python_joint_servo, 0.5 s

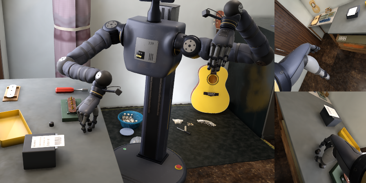R joints 64 20 -75 98 30 -92 79, 573 -38 15, 0 0 -100, 98 -17 0, 22, tips 15 22 124, 16 73 125, 6 44 68, -10 41 60, -21 40 54. L joints 20 92 29 117 97 -99 29, 374 410 346, 0 0 -100, -100 0 0, 96, tips 15 12 123, 21 -106 124, 4 -106 125, -13 -107 122, -28 -104 102. Torso joints 587. Camera 1607 669 740, -83 -39 -40, -45 89 6
right.servo_j([1.118, 0.358, -1.306, 1.707, 0.520, -1.607, 1.378])
right.gripper.move(0.022)
right.move_thumb(0.015, 0.022, 0.124)
right.move_index(0.016, 0.073, 0.125)
right.move_middle(0.006, 0.044, 0.068)
right.move_ring(-0.010, 0.041, 0.060)
right.move_little(-0.021, 0.040, 0.054)
left.servo_j([0.342, 1.602, 0.503, 2.050, 1.691, -1.734, 0.501])
left.gripper.move(0.096)
left.move_thumb(0.015, 0.012, 0.123)
left.move_index(0.021, -0.106, 0.124)
left.move_middle(0.004, -0.106, 0.125)
left.move_ring(-0.013, -0.107, 0.122)
left.move_little(-0.028, -0.104, 0.102)
torso.move(0.587)

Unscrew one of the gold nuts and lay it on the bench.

right.servo_j([1.148, 0.360, -1.306, 1.718, 0.550, -1.625, 1.381])
right.move_thumb(0.015, 0.021, 0.124)
right.move_index(0.015, 0.072, 0.125)
right.move_middle(0.006, 0.043, 0.074)
right.move_ring(-0.010, 0.040, 0.065)
right.move_little(-0.021, 0.039, 0.060)
left.servo_j([0.343, 1.595, 0.503, 2.053, 1.686, -1.738, 0.502])
torso.move(0.588)
